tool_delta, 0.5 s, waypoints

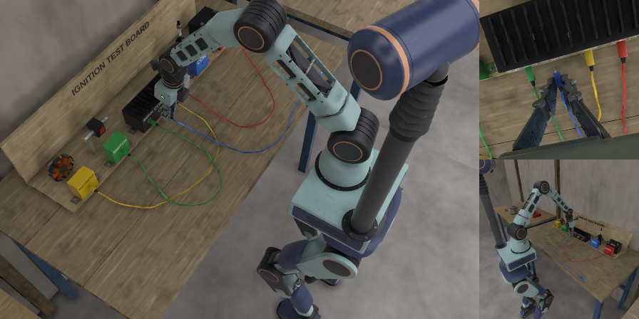R -224 1196 975, -19 98 11, 53 1 85, 12. Base. Camera 2078, 0 83 56, 100 0 0

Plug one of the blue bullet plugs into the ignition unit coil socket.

R510506501501501500488 B500500500
